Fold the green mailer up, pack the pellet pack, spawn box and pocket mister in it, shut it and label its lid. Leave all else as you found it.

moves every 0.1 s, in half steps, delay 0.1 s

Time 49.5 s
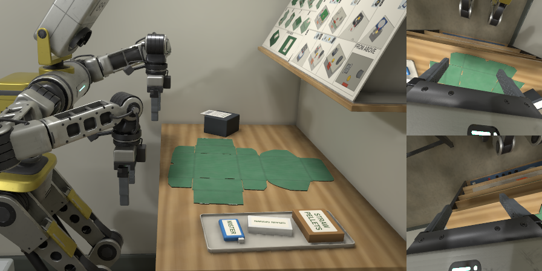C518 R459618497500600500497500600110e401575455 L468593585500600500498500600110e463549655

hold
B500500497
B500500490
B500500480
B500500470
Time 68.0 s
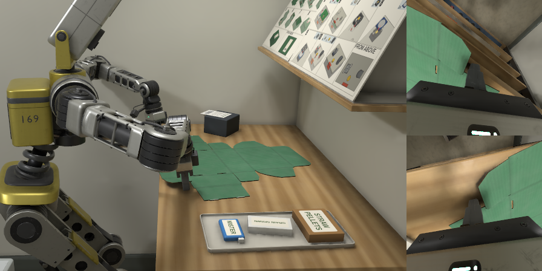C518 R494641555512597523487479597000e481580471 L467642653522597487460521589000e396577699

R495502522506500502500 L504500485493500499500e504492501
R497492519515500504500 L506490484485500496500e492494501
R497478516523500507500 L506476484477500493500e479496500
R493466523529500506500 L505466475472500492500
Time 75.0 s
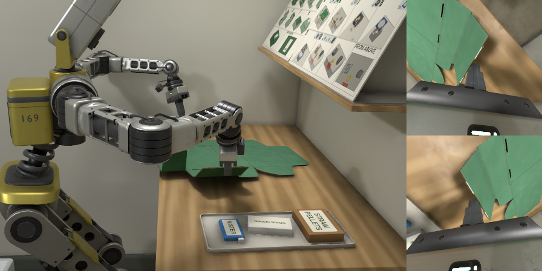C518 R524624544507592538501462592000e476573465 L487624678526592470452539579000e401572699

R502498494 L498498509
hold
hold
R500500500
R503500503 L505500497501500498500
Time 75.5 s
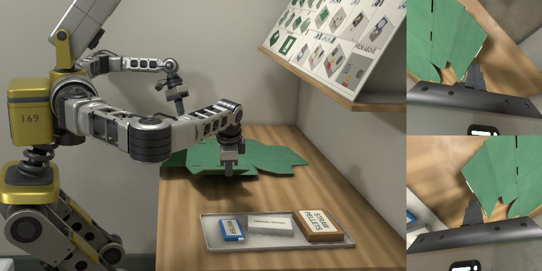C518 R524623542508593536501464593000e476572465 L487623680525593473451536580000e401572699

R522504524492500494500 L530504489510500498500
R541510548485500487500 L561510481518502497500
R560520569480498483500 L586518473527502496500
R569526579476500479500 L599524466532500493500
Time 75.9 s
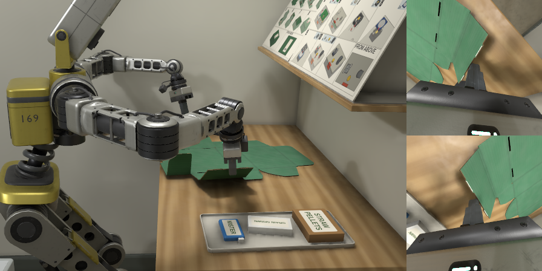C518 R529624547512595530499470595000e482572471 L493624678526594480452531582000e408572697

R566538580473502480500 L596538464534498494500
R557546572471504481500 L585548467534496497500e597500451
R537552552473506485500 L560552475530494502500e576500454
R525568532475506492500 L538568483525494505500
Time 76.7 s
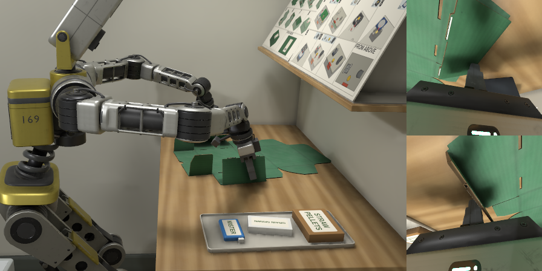C518 R546637568531595499500501600000e498574504 L518637669527595516449500586000e437572684

hold
R521490510 L520492507
R545482518 L545482515
R569484527 L570486523
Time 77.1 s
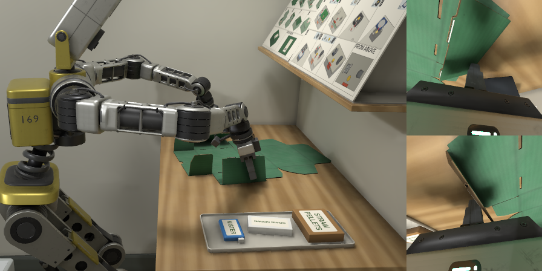C518 R548637568531595499499501600000e498574505 L520636669527595516449500586000e437572683

R582496530 L583498529
R572510527 L573512525500500500500
R551520520 L553522518
R526518509 L527518512
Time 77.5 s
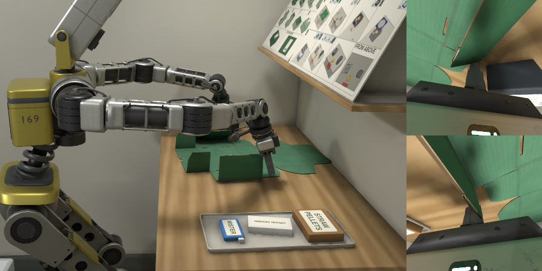C518 R563635574530595500499501600000e499576521 L535635675526595515449500586000e449575671

R510508503 L509510505
hold
hold
hold
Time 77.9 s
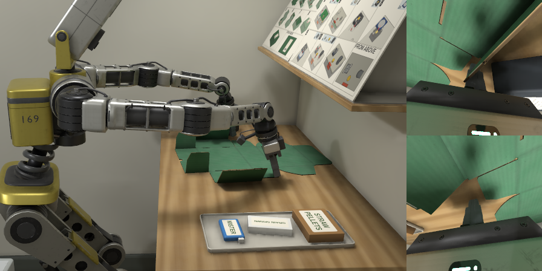C518 R567638576531595500499500600000e499577525 L539637676527595515449500586000e453577666

hold
hold
hold
R494494500500504500500 L507496504500504500500
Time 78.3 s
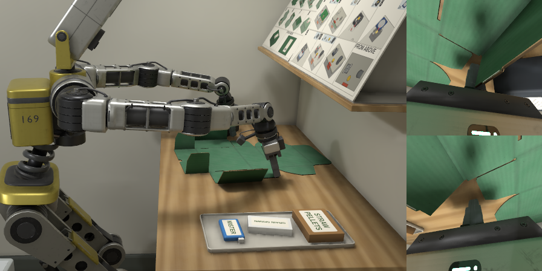C518 R567638576531595500499501600000e499577525 L539637676527595515449500586000e453577666

R487490500500508500500 L512492508500506500500
R487498500500508500500 L513498506500508500500
R489508501500506500500 L512506508500508500500
R492508501 L507508504
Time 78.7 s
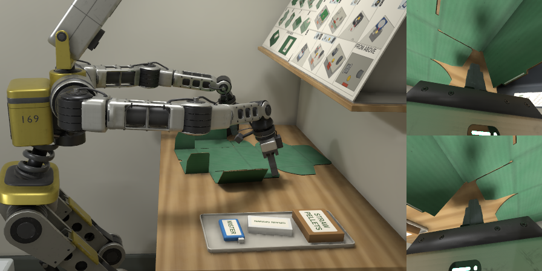C518 R565637576531595498504500600000e499576524 L541637677527595514453500588000e454577663

hold
hold
hold
R500504503 L500502500512500502500
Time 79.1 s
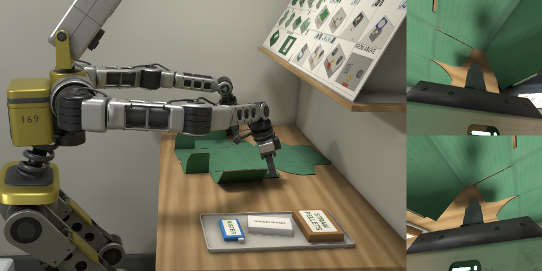C518 R564638575531595498505501600000e499577523 L542638678527595514455500589000e455578662

R500506503 L501504498520500504500
R499510502 L502508494527500505500
R499514502 L501510496529500506500
R500518503 L500514494525500505500
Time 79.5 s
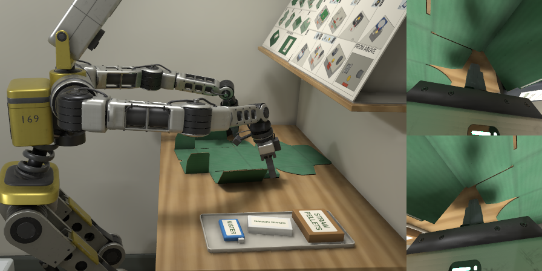C518 R564639576531595498505501600000e499577524 L542639677525593529455485588000e457578659

R500518503 L500516494519500506500
R498512506 L501512493510500503500
R498506509 L503504490
R497506513 L503506487
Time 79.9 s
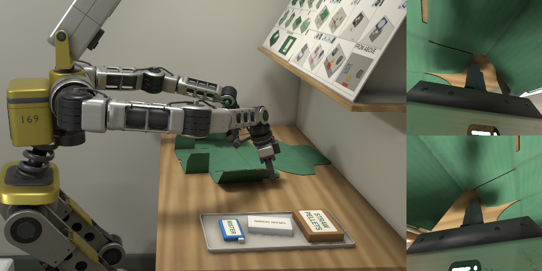C518 R564641576531595498505501600000e499579525 L542641676522589540455473585000e459579654

R494506516502500501500 L503504484
R487506510 L489504482497500500500
R476506501502496501500 L471504481497498500500
R464506493 L458504478497496500500
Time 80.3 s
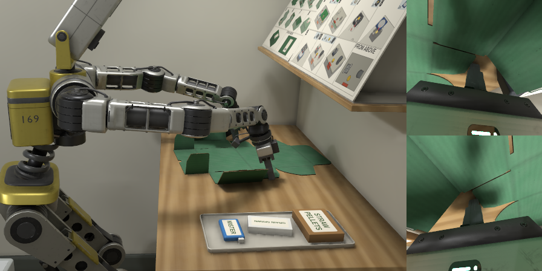C518 R563641577532595497505501600000e499579525 L541641674522589540455473585000e459578655

R457504489502496501500 L451504474494496500500
R458504488500494503500 L450504473486498498500
R458504488500494506500 L448504474477496496500
R458504488500496506500 L448506474473496495500
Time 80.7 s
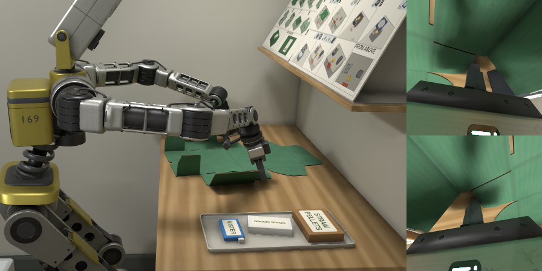C518 R555641574533594499502501600000e499577516 L530641670523590536452478585000e452574668

R459504489500496503500 L451506474473496495500
R464502490500496503500 L454504477473498495500
R468502491500496503500 L461504478477498496500
R479502498 L477502483486498498500
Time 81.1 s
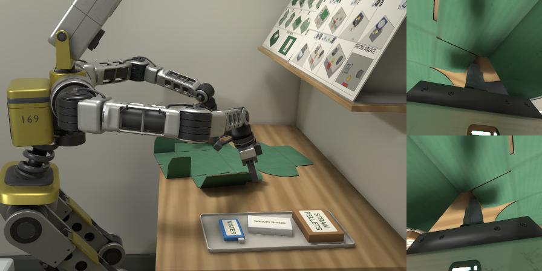C518 R548641571532595500499501600000e498577509 L520641667526594520448496586000e441573679

L491502489
R495502503
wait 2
R496496507503498503500 L504494493496502499500
R498488509507498504500 L505486491493502499500
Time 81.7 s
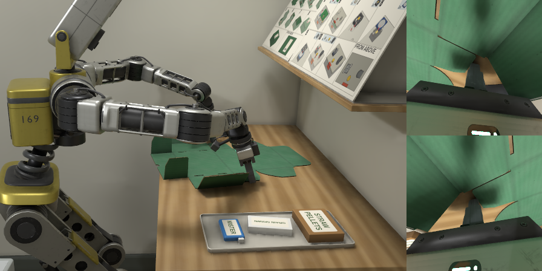C518 R547641570532595499499501600000e498576507 L519641666526595517448499585000e439574682

R498476512517500504500 L506476490483502496500
R497472513526500506500 L506474487472502492500
R494474519533498510500 L506474484467502490500
R493476520536498510500 L507476480464502490500
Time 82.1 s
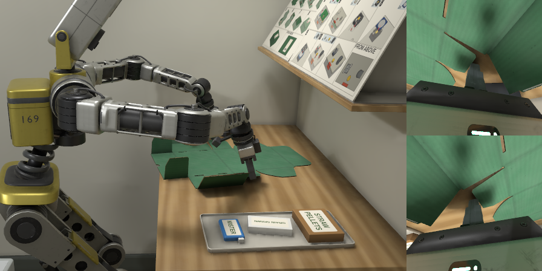C518 R547638571529595509499491600000e497576503 L519638666529595507448510585000e436573684

R492478525538498511500 L508478472462500489500
R490480531538498511500 L509480468462500489500
R488482539536500510500 L511484459464502490500
R486486548533500510500 L513486451467502490500
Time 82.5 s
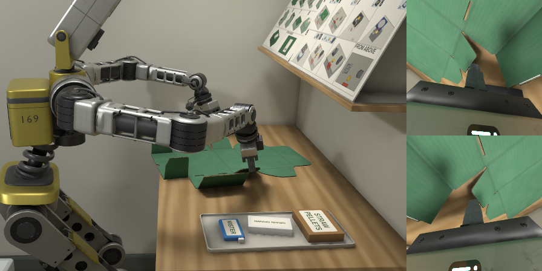C518 R546632574522591534500465594000e495578495 L520632662536592483449535579000e430576688

R488486545528500508500 L513484456474500491500
R487488544519500506500 L513486456480500493500
R488494545510500503500 L515494455487500497500
R487502546506500502500 L512502455e518500489
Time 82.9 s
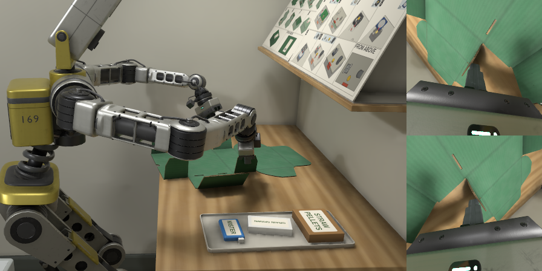C518 R543629584516584552503447585000e495582495 L523629652541584465453553570000e430579688

R487508549500500500500 L513508451e523492485
R487516549496500499500 L513514451504500501500e527498481
R487524546490500497500 L515524455510500503500e532502475
R486532541485500496500 L512532458515500504500e539496470
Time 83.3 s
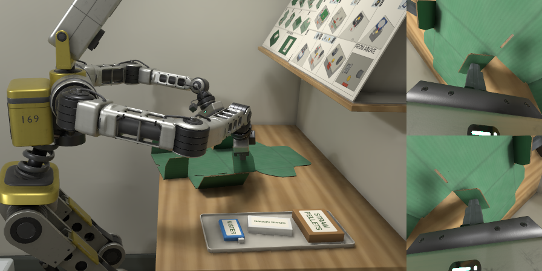C518 R540631595516584552503447585000e497582503 L526631642542584464453554570000e435579684

R490534531481500494500 L509534471517500504500
R496530517481500494500 L506530484519500506500
R499516507 L504518493513500503500
R500506503497500497500
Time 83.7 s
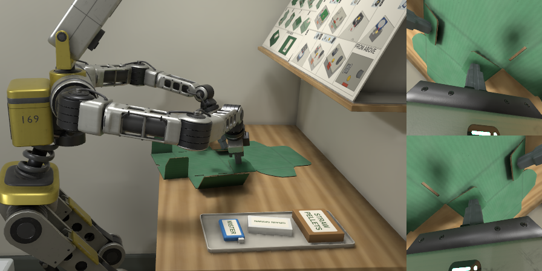C518 R538638602519589541501458591000e498582513 L528638635538589475451542576000e442578678

hold
hold
hold
hold
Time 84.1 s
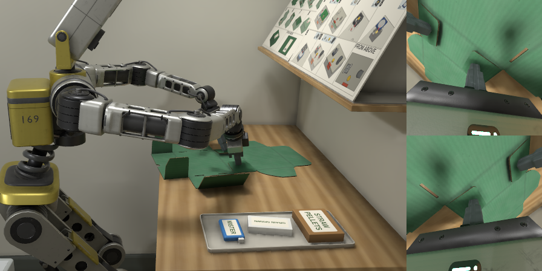C518 R538638602520590539501460591000e498582514 L528638635538590477451541577000e443578678

hold
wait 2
R500478494500496503500 L496478505500504500500
R501454490500492503500 L495452509500506500500
R492436488500490500500 L495434509497510500500
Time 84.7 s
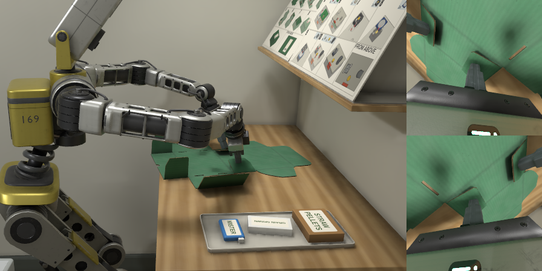C518 R538635601519590540499460591000e498581514 L528635635537590476452541578000e443577678

R478430489502492501510 L492432504495510503510
R448444487498502506508 L488446498494500508508
R418464483495514509504e498468472 L485466496494488513505
R396482480494522510500e495470469 L482484493491480516500
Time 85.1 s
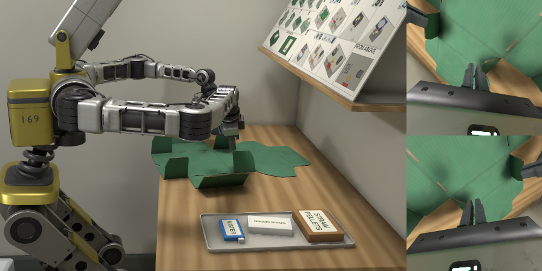C518 R529622599516591539499460592008e498575509 L526622636533590472452542577006e441572680

R385492478492530512509 L481494492490472518516
R379500482492536512500 L479502490490466521500
R380500487492540512512 L476504488492464522510
R379504492495548512500 L473508485492458525500
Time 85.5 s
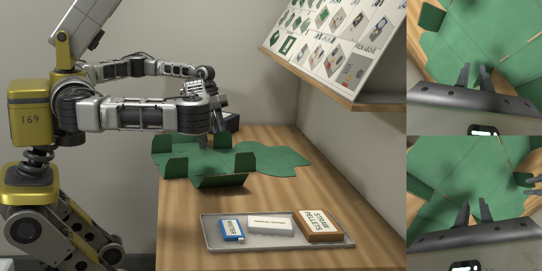C518 R504620594517593531524465591034e498570505 L521621634526592472430538561032e441570679

R379508500497556510513 L472512487491450526511
R386512508498560509500 L470516485490444528500
R398516516498560506511 L469518484491442529511
R427522527500562506500 L472522484491442529500e504492495
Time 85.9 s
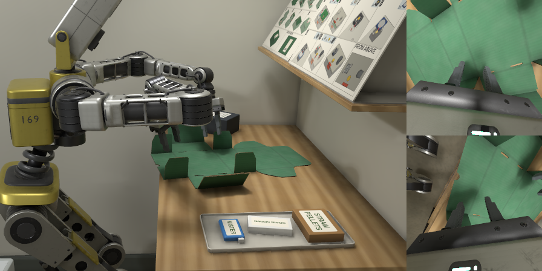C518 R478622595522595521561470573058e499567516 L515624631518595474407524526054e442569679

R458528538502564504509 L475528486492442528509
R482536543502558504500 L481536489495446525500
R498544543502550504500 L482542490496454520500
R504544529503534503500 L488542492498470514500
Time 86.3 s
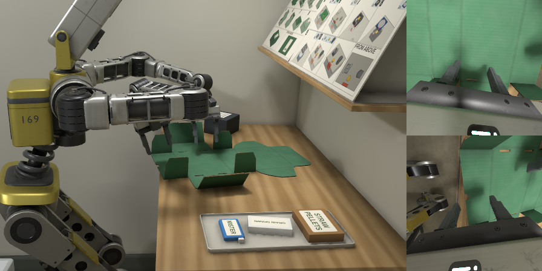C518 R470629603527596510588471538068e497570536 L510631628509596475401505484063e443569678

R503540515502518501500 L494540498499484507500
R500524506 L498524499500492503500
R499508502501500498503 L500508500499498502503
hold
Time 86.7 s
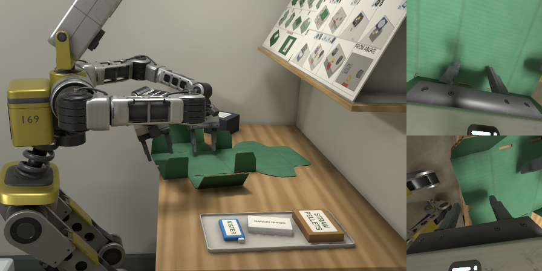C518 R471636606528596508592471527068e495576542 L508638627507597475404500472063e444572677

R500500500500500500500
hold
hold
R506514502 L500510500
R512528505 L500520500
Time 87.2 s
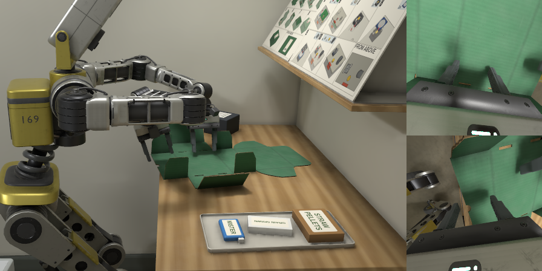C518 R471636606528596508592471527071e495576542 L508638627507597475404500473066e444572677

R517532504 L500524500
R519526506501500498494 L501520498
R517502504501500496500 L501516498
R515478504502500494496
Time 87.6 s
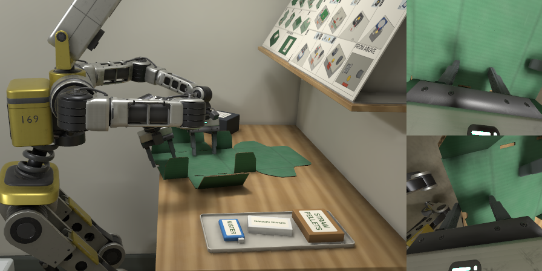C518 R474642607529595508592470526065e495579542 L509641627507597475404500472066e444574677

R516460506508498494500
R522452508514496493493
R527450512521496497500
R532456514524494502489
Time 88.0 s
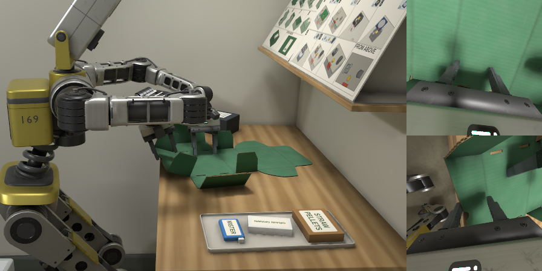C518 R476634608531594515590466527057e496575539 L509641627507597475404500472065e444574677

R535470517524492512500
R535484517522492521491 L494516498
R533494517518494525500
R530500517515496529491
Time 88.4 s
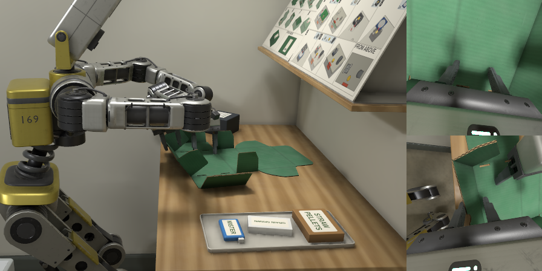C518 R482628611517593532593473527039e499575528 L509641627508597475404500472065e444574677

R525504516513498532500
R521506512510498532489
R515506510506500526500
R508508506504500519489
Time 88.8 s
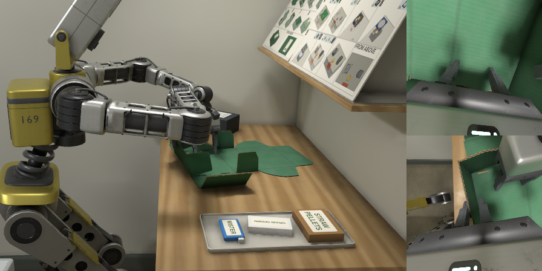C518 R486629614495592539596494528020e499581521 L509641627508597475404500472065e444574677

R500504503504500511500
R497502500502500504491
R494500500
R488500498
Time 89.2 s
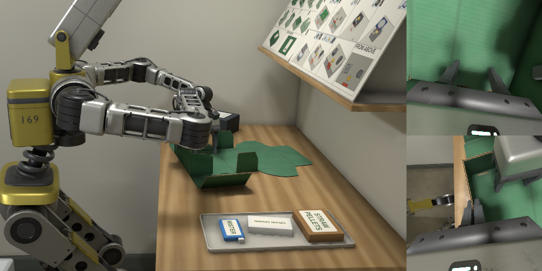C518 R486629614489591541596499528003e498584520 L509641627507596475404500473066e444574677

hold
hold
hold
L502488504502500501504
